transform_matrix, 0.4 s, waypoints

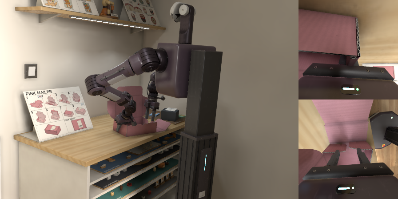R 458 -119 80, 1 9 -100, -100 0 -1, 56. L 476 113 24, 55 1 -83, -3 100 -1, 11. Base. Camera -1112 1118 569, 78 -60 -18, -60 -79 7
right matrix: 0.005 -1.000 0.009 0.458 -0.996 -0.004 0.086 -0.119 -0.086 -0.010 -0.996 0.080; gripper: 0.056
left matrix: -0.834 -0.030 0.551 0.476 -0.028 1.000 0.011 0.113 -0.551 -0.006 -0.834 0.024; gripper: 0.011
base: 0.000 0.000 0.000

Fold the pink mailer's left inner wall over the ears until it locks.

right matrix: -0.004 -1.000 0.000 0.457 -0.996 0.004 0.090 -0.119 -0.090 0.001 -0.996 0.092
left matrix: -0.830 -0.028 0.557 0.475 -0.025 1.000 0.014 0.113 -0.557 -0.002 -0.831 0.018; gripper: 0.000
base: 0.000 0.000 0.001
